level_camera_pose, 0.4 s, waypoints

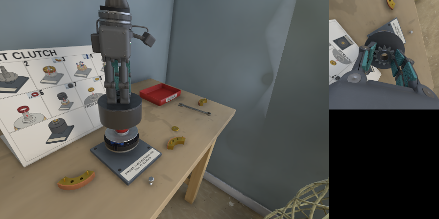R -98 166 360, 0 100 0, 13 0 -99, 51. Camera 375, 5 50 86, 100 -10 0
R475542340500600500513500401051

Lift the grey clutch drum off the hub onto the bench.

R484541354500600500513500401042
